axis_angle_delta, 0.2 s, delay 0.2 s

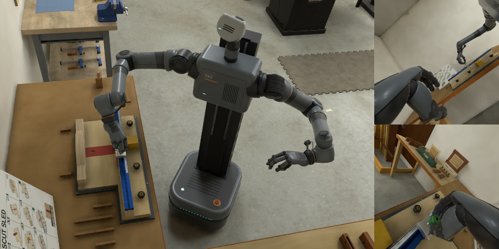R 520 -325 154, 3 2 -100, 57 82 3, 20, tips 16 29 123, 25 66 124, 6 64 124, -14 43 56. L 368 343 206, 38 -55 -74, -43 61 -67, 49, tips 17 -14 123, 27 -79 124, 6 -79 124, -13 -40 67. Base. Camera 1444 260 1454, -66 -20 -72, -37 92 8

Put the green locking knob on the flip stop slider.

right position: 0.0 0.2 -0.2; rotation: -0.20 0.98 0.08 0.1; gripper: 0.4; thumb: 0.4 2.9 -1.1; index: -0.1 -1.6 -0.5; middle: 0.0 -1.1 -0.4; ring: 0.0 0.0 0.0
left position: 0.0 0.0 0.0; gripper: 4.9; thumb: 0.0 0.0 0.0; index: 0.0 0.1 0.0; middle: 0.0 0.0 0.0; ring: 0.0 0.0 0.0
base: 0.0 0.0 0.0
